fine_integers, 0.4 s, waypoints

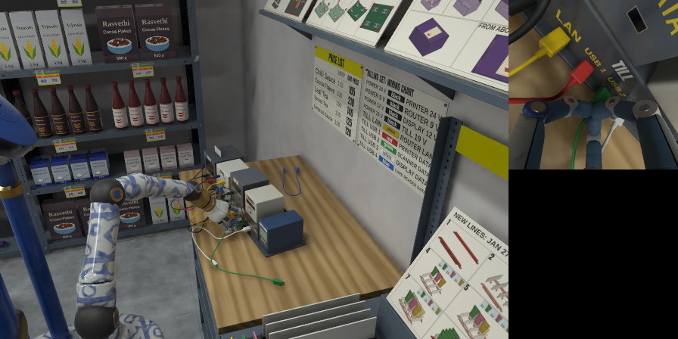R 600 295 882, 65 -3 -76, 25 -94 25, 0, tips 0 -10 134, 5 2 132, -7 5 134. Base. Camera 119 -898 1790, 38 80 -46, 90 -43 -2
59965,29459,88177,27639,4859,10185,21,0,-961,13354,535,224,13153,-722,521,13410,0,0,0

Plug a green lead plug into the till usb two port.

60859,29474,88177,27623,4825,10204,0,0,38,12658,-363,-178,12359,581,-280,12315,8,-31,-3
